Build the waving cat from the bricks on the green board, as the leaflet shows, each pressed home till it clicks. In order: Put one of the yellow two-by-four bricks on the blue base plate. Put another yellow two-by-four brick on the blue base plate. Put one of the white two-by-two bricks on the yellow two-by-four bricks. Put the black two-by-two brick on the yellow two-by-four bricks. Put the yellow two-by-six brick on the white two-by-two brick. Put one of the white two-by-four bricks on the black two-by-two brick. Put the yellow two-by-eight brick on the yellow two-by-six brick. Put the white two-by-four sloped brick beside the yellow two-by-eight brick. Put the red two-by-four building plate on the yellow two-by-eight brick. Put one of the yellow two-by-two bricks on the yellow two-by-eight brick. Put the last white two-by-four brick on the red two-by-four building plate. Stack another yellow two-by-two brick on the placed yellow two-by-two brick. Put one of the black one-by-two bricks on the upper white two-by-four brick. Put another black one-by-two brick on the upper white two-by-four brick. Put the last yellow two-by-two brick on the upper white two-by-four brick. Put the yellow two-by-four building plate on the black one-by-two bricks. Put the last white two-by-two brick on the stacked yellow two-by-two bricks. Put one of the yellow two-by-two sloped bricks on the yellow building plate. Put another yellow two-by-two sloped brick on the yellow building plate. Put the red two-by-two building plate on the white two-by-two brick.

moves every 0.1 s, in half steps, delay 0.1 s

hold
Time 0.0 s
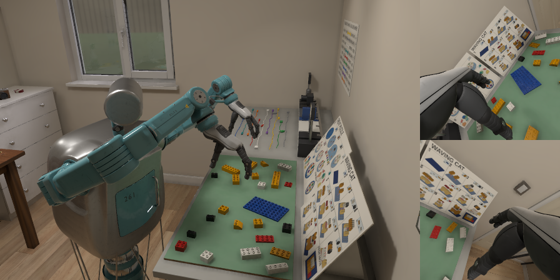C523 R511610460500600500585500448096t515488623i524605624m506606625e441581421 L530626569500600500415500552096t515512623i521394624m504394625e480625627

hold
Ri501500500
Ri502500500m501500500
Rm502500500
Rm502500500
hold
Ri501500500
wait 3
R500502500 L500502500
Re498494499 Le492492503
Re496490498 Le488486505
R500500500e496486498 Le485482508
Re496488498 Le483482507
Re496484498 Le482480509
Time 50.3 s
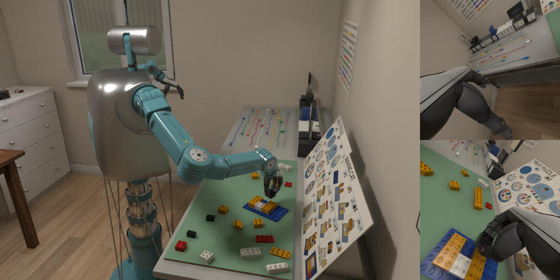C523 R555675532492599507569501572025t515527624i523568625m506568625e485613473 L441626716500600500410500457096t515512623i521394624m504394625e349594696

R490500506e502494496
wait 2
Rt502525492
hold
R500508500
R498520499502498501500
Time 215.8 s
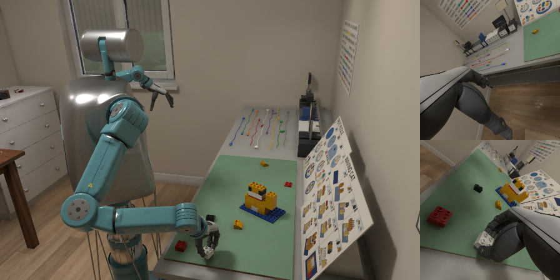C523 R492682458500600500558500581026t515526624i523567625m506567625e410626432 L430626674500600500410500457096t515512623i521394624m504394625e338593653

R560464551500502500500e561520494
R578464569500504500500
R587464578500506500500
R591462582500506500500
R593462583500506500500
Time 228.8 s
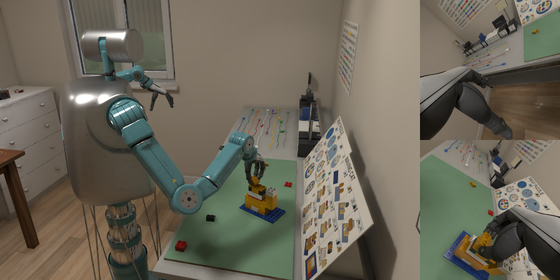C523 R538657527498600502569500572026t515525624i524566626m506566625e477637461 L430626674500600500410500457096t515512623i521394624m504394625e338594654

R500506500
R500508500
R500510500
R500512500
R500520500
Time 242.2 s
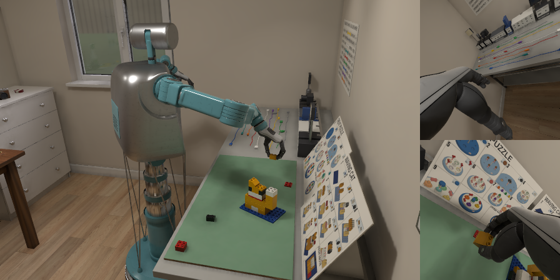C523 R568660583500600500589500454026t515526624i523567625m506567625e519591529 L454626760500600500409500458096t515512623i521394624m504394625e362594740

Re485544495
Re484544497
Re483544498
Re484544501
Re482546505
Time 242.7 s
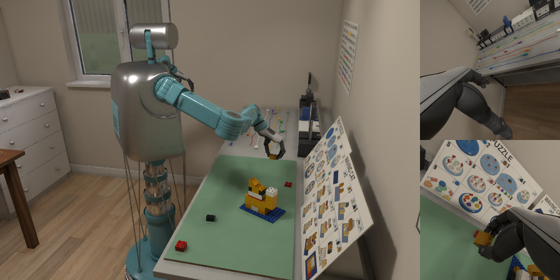C523 R568660583500600500589500454026t515526624i523567625m506567625e515602528 L454626760500600500409500458096t515512623i521394624m504394625e362594740

R501500503e480550508
Re478552509
Re476556513
Re474558516
Re473560523
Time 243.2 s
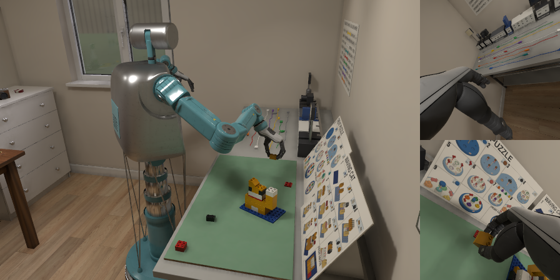C523 R568660583500600500589500454026t515526624i523567625m506567625e510615530 L454626760500600500409500458096t515512623i521394624m504394625e362593740

Re471562528
Re469562536
Re466562542
R500500500e466560548
Re469552550
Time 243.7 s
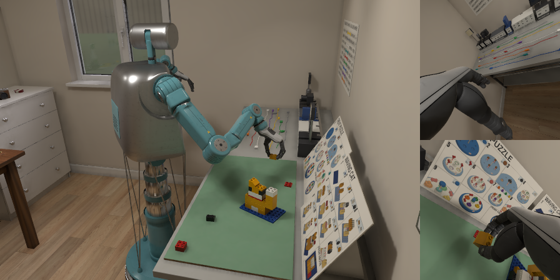C523 R568660583500600501589500454026t515526624i523567625m506567625e502630538 L454626760500600500409500458096t515512623i521394624m504394625e362594740

R500500500e479532534
Re491512514
hold
hold
hold
R499492484500490500500
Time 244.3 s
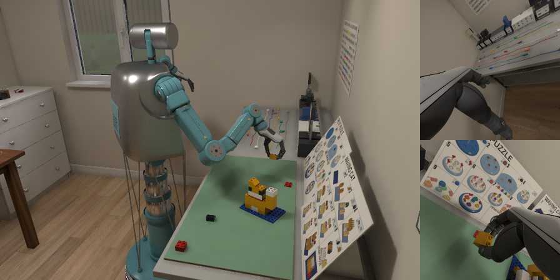C523 R568660583500600500589500454026t515526624i523567625m506567625e498638545 L454626760500600500409500458096t515512623i521394624m504394625e362593740

R498484463500478500500
R495476433500464500500
R491468413500452500500
R484464401500442500500
R477466396500438500500
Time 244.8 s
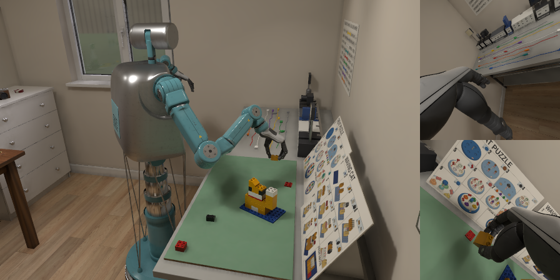C523 R567655570500600500597500476026t515526624i523567625m506567625e492632529 L454626760500600500409500458096t515512623i521394624m504394625e362593740

R471468395500436500500e419450419
R467472395500436500500e422468446
R460478394500438500500
R455484396500438500500
R450492402498440499500
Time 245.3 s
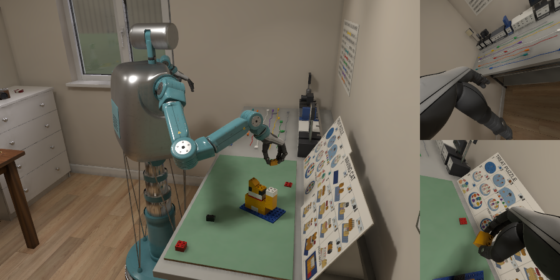C523 R559648543500600500595500532026t515526624i523567625m506567625e472620510 L454626760500600500409500458096t515512623i521394624m504394625e362594740

R450498411498444499500
R456508430499454502500
R465518448499464502500
R476530466499476502500
R485538480499486502500
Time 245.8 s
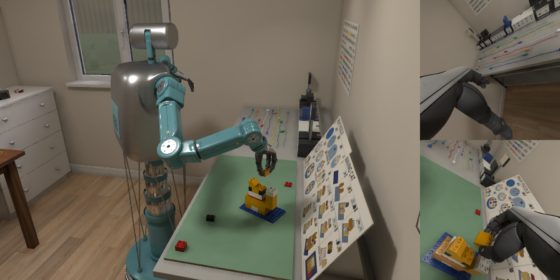C523 R548648523501600501572499570026t515526624i523567625m506567625e464618507 L454626760500600500409500458096t515512623i521394624m504394625e362594740

R494540490
R497536496497498501500
R498522499
R500508500
hold
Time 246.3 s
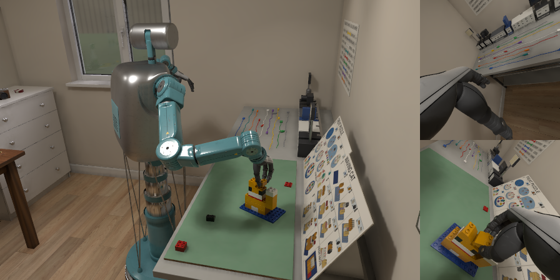C523 R546657520500600499567500574026t515526624i523567625m506567625e463620508 L454626760500600500409500458096t515512623i521394624m504394625e362594740

hold
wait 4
R500500500503502499500
R498502499504502500500
R498506499504502502500
R500506500
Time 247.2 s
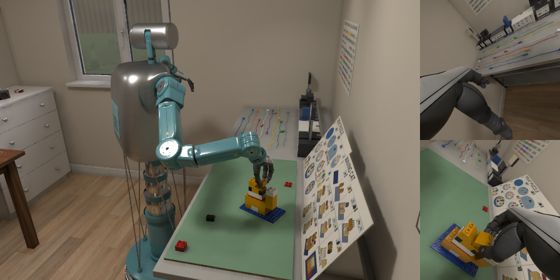C523 R546657520500600501568499574026t515526624i523567625m506567625e463621509 L454626760500600500409500458096t515512623i521394624m504394625e362594740

R500506500
R500508500
R500510500
R500512500
R500516500
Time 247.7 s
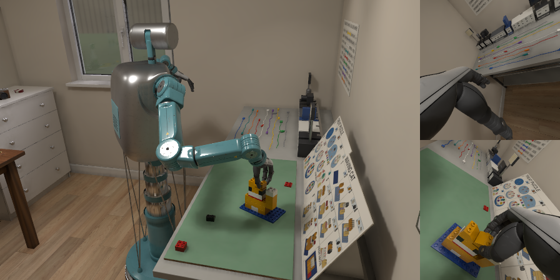C523 R546659520500600502568499573025t515526624i523567625m506567625e463621509 L454626760500600500409500458096t515512623i521394624m504394625e362594740

R498522499
R498522499
R498516499
R499508497
R501502498
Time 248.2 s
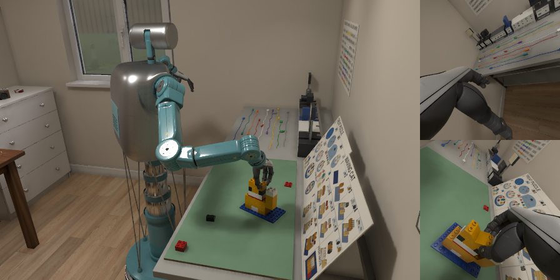C523 R545660520500600501568499573025t515526624i523567625m506567625e462622509 L454626760500600500409500458096t515512623i521394624m504394625e362594740

R500500500
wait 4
R499502497
hold
hold
hold
Rt501513497i499493498m500494498
R500500500t499500500i500499500m500499500
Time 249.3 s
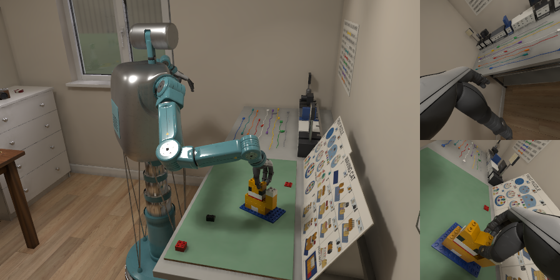C523 R545659520500600502568499573027t515525624i523567626m507568625e462621509 L454626760500600500409500458096t515512623i521394624m504394625e362594740

Rt500499500i500501500m500501500
Rt500499500i500502500m500502500
Rt500499500i500502500m500502500
R500496500t500498500i500502500m500502500
R500486500t500495500i500506500m500506500
R500474500
R500470500i500503500m500503500
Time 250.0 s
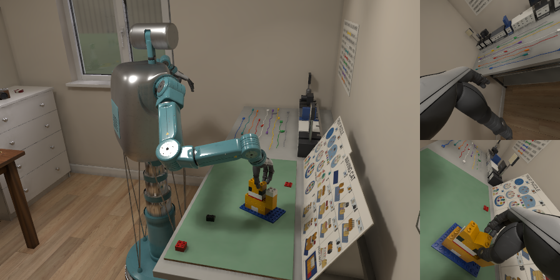C523 R545658520499600501568499573037t515521624i524573626m507573625e462621509 L454626760500600500409500458096t515512623i521394624m504394625e362594740

R500472500
R500484500
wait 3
Rt500499500i500502500m500499500
Rt500492501i498509501m499491497
Rt500481502i495520501m498475479
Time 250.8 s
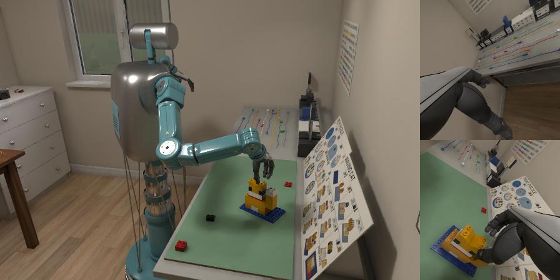C523 R545653520500600501568499573040t515519624i524575626m507575625e463620508 L454626760500600500409500458096t515512623i521394624m504394625e362594740

Rt501475500i495525499m499470459
Rt501477498i494521497m501480459
hold
Rt500493498m501500488
Rm500500495
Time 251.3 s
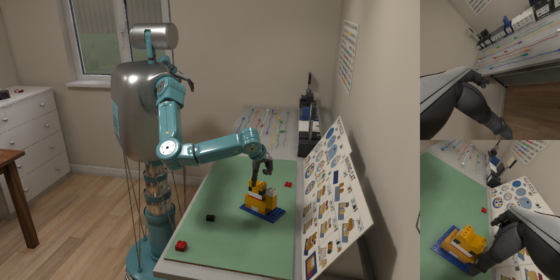C523 R545653520500600501568499573069t515489624i516605624m506543579e463620508 L454626760500600500409500458096t515512623i521394624m504394625e362594740

Rm500500496
R503490504t500509501i499495501
R505476507t500515501i499489501m500500499
R518472522500496500500t500515499i500488501
R536486549500490500500t500512493i500487495
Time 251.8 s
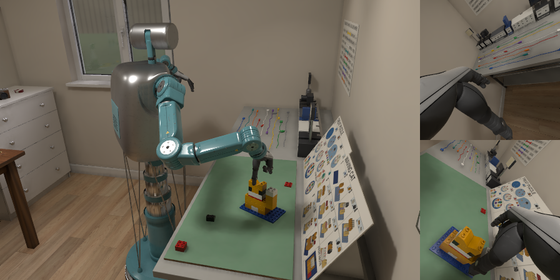C523 R546651520500600501568499573060t515496624i515599625m506543574e464619508 L454626760500600500409500458096t515512623i521394624m504394625e362594740

R554508571500486500500t500512486i500488488
R565530585500484500500t501511485i501487483
R570544594501482498500t500504491i501491487
R573550598499482497500t500505494i500497493
R574552596499482497500t500504497i499503505
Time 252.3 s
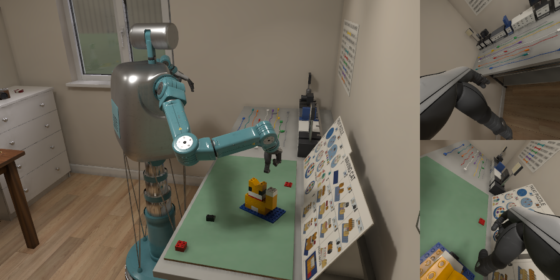C523 R559654538499600501559500581030t516515609i516578609m506543574e479615509 L454626760500600500409500458096t515512623i521394624m504394625e362594740

R574552594501484498500t501509497i500498503m500500498
R570554590501484498500t500501500i500501500m501500500
R564556584501484498500t500504499i501494495m500500499
R550556571499488497500t500508498i501490495m500500497
R535552551499492497500t501512497i502487495
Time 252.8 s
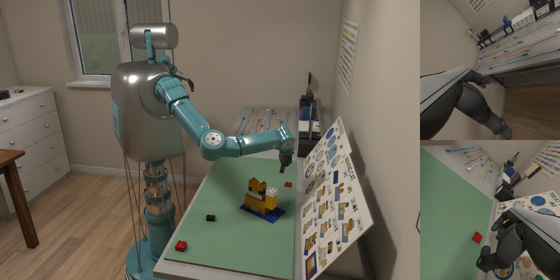C523 R579669563499600500545500589023t516521606i516575608m506544573e503621527 L454626760500600500409500458096t515512623i521394624m504394625e362594740

R523548531501494498500t500495501i500503500m500500502
R515548520501496498500
R509548513
R505544507
R501530503
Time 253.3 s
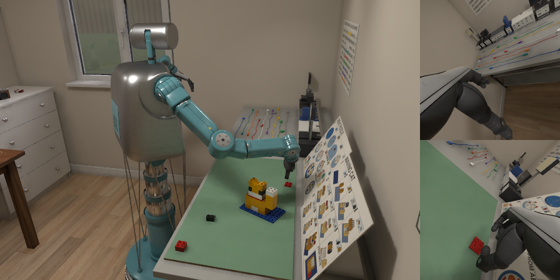C523 R583681570500600500541500591024t516520606i517575607m506543574e507624536 L454626760500600500409500458096t515512623i521394624m504394625e362594740

R500514500
hold
hold
hold
hold
R501518498
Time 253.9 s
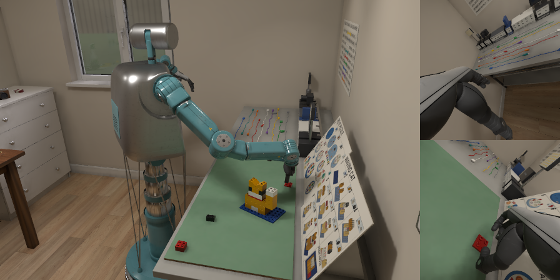C523 R584685570500600500541499591026t516518607i517576607m506544574e507625538 L454626760500600500409500458096t515512623i521394624m504394625e362594740

R503534499
R502542501
R502536501
R500524500
Rt500503500i500498500
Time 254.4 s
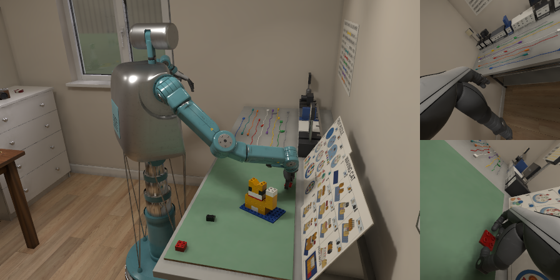C523 R584693570500600501541499591026t516518607i517576607m506544574e509627542 L454626760500600500409500458096t515512623i521394624m504394625e362594740

Rt500505500i500495501
hold
Ri501495500
Ri501495500
Ri501495500
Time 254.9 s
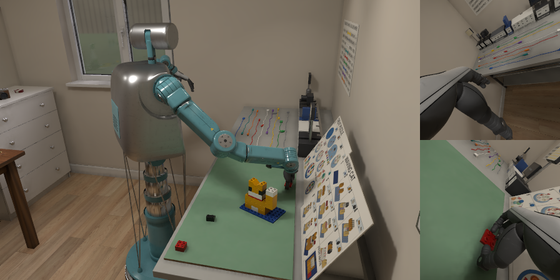C523 R584693570500600500541499591018t516523607i517570608m506544574e509627542 L454626760500600500409500458096t515512623i521394624m504394625e362594740

Rt501503500i500495500
R500502500t501502500i499500500
Rt501504499i501495498m500500499
Rt501509496i502490495m500500497
Rt501514495i503486493
Rm500500497
Rt501515494i503484493m500500497
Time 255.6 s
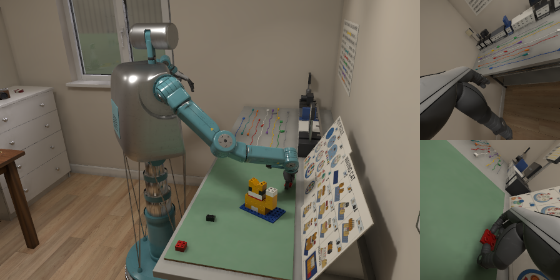C523 R584694570500600500541499591015t517525606i518567608m506544572e509627542 L454626760500600500409500458096t515512623i521394624m504394625e362594740

Ri502484493m500500497
Rm500500497
hold
Rm500500497
hold
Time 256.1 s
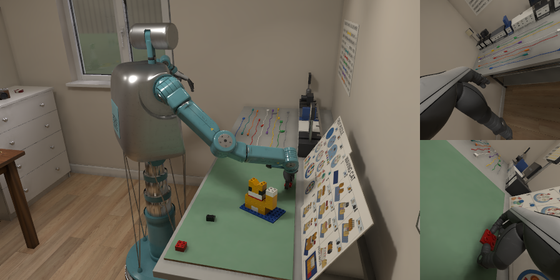C523 R584693570500600500541499591015t517525607i517567608m506544568e509627542 L454626760500600500409500458096t515512623i521394624m504394625e362594740

Rm500500497
hold
R500500500
R500486500m500501498
R499470497
R496460489
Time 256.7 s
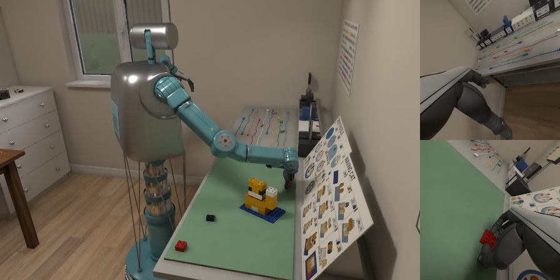C523 R584693570500600500541500591015t517525607i517567608m506544564e509627542 L454626760500600500409500458096t515512623i521394624m504394625e362594740

R489458477500502500500
R475454455500506500500
R464448432500510500500
R456442416502514501500
R452440410502514501500
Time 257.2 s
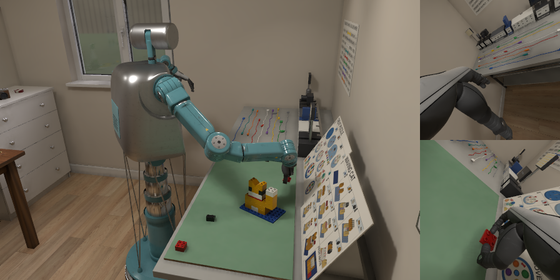C523 R579681561501600500545500589016t517525607i517567608m506545563e502624529 L454626760500600500409500458096t515512623i521394624m504394625e362594740

R450440407499514502500
R451440405499514502500
R451440405499514502500
R450440407502514501500
R450442407500514500500
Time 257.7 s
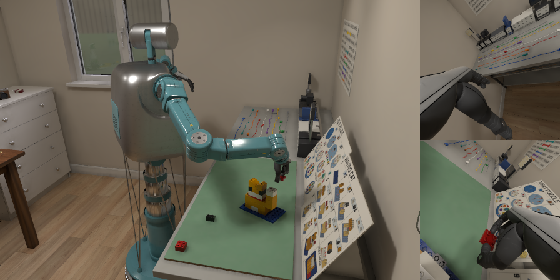C523 R567665537500600500556500583016t517525607i517567608m506545563e485613510 L454626760500600500409500458096t515512623i521394624m504394625e362594740

R450446407499514502500
R456458416499512502500
R463476429499510502500
R476504453499508502500t499515493i503484492
R487524476
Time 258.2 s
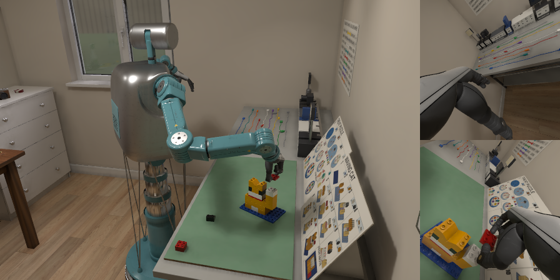C523 R555653515501600500565499576016t517525607i517567608m506545563e472611505 L454626760500600500409500458096t515512623i521394624m504394625e362594740

R495538491
R499538497
R500524500
R500510500
hold
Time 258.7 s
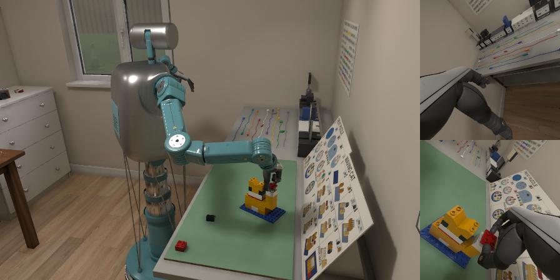C523 R554660512500600500566500575016t516525607i517567608m506545563e471614506 L454626760500600500409500458096t515512623i521394624m504394625e362594740

hold
hold
R501500503505506504500
R501500503507510508500
R502502501
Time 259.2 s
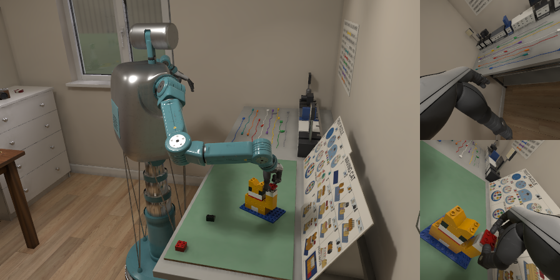C523 R554660513498600502568500573016t516525607i517567608m506545563e471614506 L454626760500600500409500458096t515512623i521394624m504394625e362594740

R500506500503502504500
R500508500
R500506500
R500506500
R500508500
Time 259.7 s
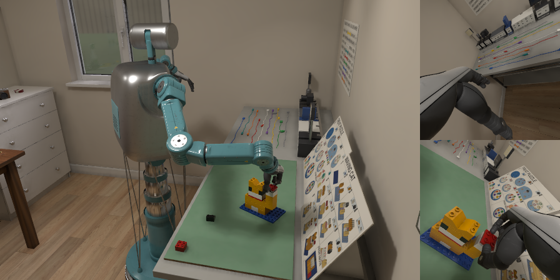C523 R554662513496600504570500572016t516525607i517567608m506545563e472614506 L454626760500600500409500458096t515512623i521394624m504394625e362594740

R500508500
R500506500
R500506500
hold
R500506500500500500500
hold
R500504500
R500502500
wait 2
R500500500t501508497i502491496
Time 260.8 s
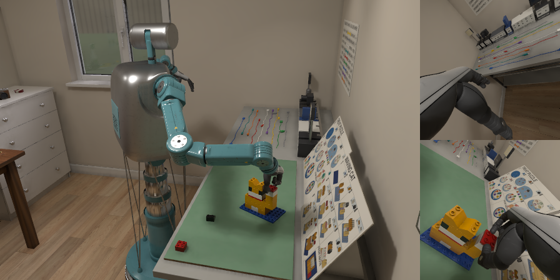C523 R554662513496600504570500572016t516525607i517567608m506545563e472614506 L454626760500600500409500458096t515512623i521394624m504394625e362594740

Rt500499500i500499500
R500498500i500501500
Rt499498500i499502500
Rt500497500i500503500
R500496500t500497500i500503500
R500486500t500497500i499505500m500499504
R499478497i499504499m500498507
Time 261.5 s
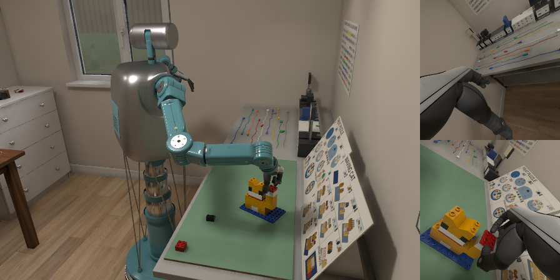C523 R554661513496600504570500572021t516521607i517570609m506545563e472614506 L454626760500600500409500458096t515512623i521394624m504394625e362594740

R492480489496498498500t501499499m500498508
R483490481495496496500m500500506
R478500476495494496500m500501505
R480504477495494497500
R487512485
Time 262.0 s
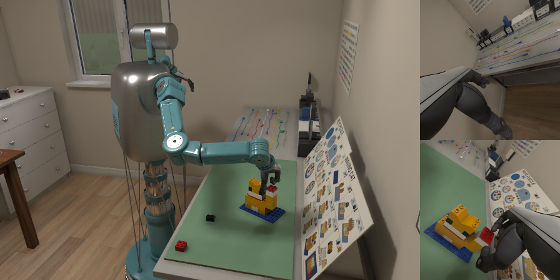C523 R550658509499600501567500574023t517520606i516574608m506543573e469614505 L454626760500600500409500458096t515512623i521394624m504394625e362594740

R496520494
R500524500
R500522500
R498524499i500500501
R497526496
